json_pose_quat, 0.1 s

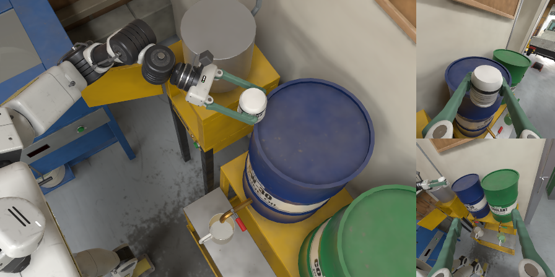R 278 -466 1459, 76 41 -50, 40 -91 -14, 124. L 620 84 1386, 63 -72 -28, -75 -66 0, 60. Camera 310 -242 2281, 18 32 -93, 86 -52 -2
{"right": {"position": [0.278, -0.466, 1.459], "rotation": [0.161, -0.853, -0.145, -0.476], "gripper": 0.124}, "left": {"position": [0.620, 0.084, 1.386], "rotation": [0.249, 0.727, -0.331, 0.547], "gripper": 0.060}}

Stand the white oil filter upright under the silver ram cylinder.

{"right": {"position": [0.278, -0.466, 1.458], "rotation": [0.160, -0.853, -0.145, -0.475]}, "left": {"position": [0.587, 0.119, 1.366], "rotation": [0.244, 0.730, -0.324, 0.550], "gripper": 0.051}}
